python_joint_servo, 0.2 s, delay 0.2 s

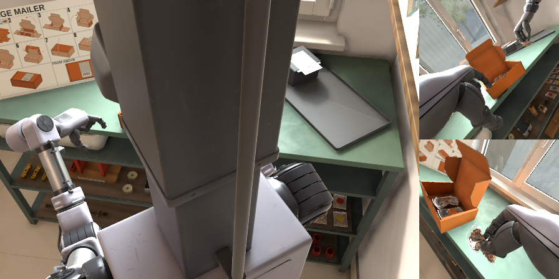R joints 17 16 125 12 -100 30, 513 -320 916, 11 19 -98, 95 -31 4, 4, tips 15 35 124, 21 53 126, 5 54 125, -11 47 121, -28 48 110. L joints 40 -7 88 45 -93 -41, 624 55 923, 10 -36 -93, -43 82 -37, 45, tips 15 -5 125, 24 -87 126, 5 -43 74, -11 -40 66, -27 -37 60. Torso joints 357. Base. Camera -282 128 1866, 58 -30 -76, -47 -88 -2
right.servo_j([0.301, 0.275, 2.175, 0.218, -1.746, 0.523])
right.gripper.move(0.004)
right.move_thumb(0.015, 0.035, 0.124)
right.move_index(0.021, 0.053, 0.126)
right.move_middle(0.005, 0.054, 0.125)
right.move_ring(-0.011, 0.047, 0.121)
right.move_little(-0.028, 0.048, 0.110)
left.servo_j([0.693, -0.114, 1.544, 0.787, -1.623, -0.717])
left.gripper.move(0.045)
left.move_thumb(0.015, -0.005, 0.125)
left.move_index(0.024, -0.087, 0.126)
left.move_middle(0.005, -0.043, 0.074)
left.move_ring(-0.011, -0.040, 0.066)
left.move_little(-0.027, -0.037, 0.060)
torso.move(0.357)
base.move(0.000, 0.000, 0.000)

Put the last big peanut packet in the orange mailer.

right.servo_j([0.378, 0.056, 2.114, 0.209, -1.745, 0.204])
right.gripper.move(0.003)
right.move_index(0.021, 0.052, 0.125)
right.move_little(-0.029, 0.049, 0.110)
left.servo_j([0.693, -0.114, 1.545, 0.787, -1.621, -0.719])
left.move_index(0.025, -0.087, 0.126)
left.move_middle(0.005, -0.043, 0.073)
left.move_little(-0.027, -0.037, 0.059)
